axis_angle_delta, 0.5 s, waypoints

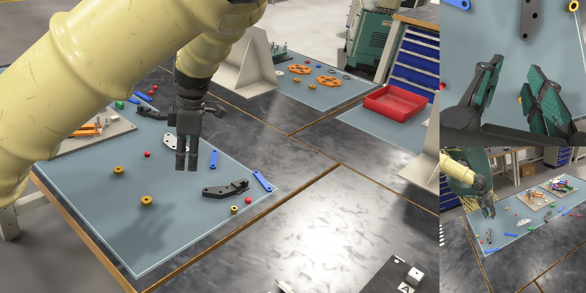R 552 -424 106, 0 1 -100, -95 -31 0, 38. Base. Camera -188 -677 648, 82 19 -54, 28 -95 9

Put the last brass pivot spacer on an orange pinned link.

position: -3.2 -14.1 -2.3; rotation: -0.17 0.01 -0.99 5.6
base: 0.0 0.0 0.0
